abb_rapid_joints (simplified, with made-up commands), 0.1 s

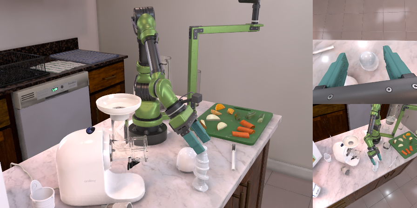R joints 27 10 20 123 43 44 68, 408 63 1212, 40 50 -77, 78 -62 0, 68. Camera 1211 -335 1674, -90 28 -35, 30 95 -1
MoveAbsJ [26.9,10.2,20.0,123.5,43.0,44.2,67.5], v10, fine, tool0;
g_MoveTo 68.2;

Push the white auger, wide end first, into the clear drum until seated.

MoveAbsJ [25.7,13.3,20.6,122.8,45.4,40.8,67.0], v150, fine, tool0;
g_MoveTo 52.7;
